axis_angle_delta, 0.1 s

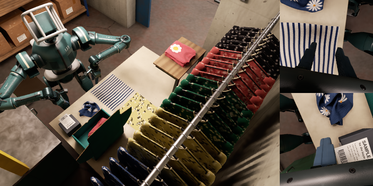R 333 -134 181, 1 34 -94, 100 0 1, 0. L 280 138 174, 3 -17 -99, -100 -1 -3, 40. Base. Camera 1228 -210 1501, -41 35 -84, 62 78 3

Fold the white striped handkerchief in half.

right position: 0.0 0.1 0.0; rotation: -1.00 0.00 0.04 0.1
left position: 0.0 0.1 0.0; rotation: -0.52 0.11 -0.84 0.2
base: -0.2 1.1 0.7
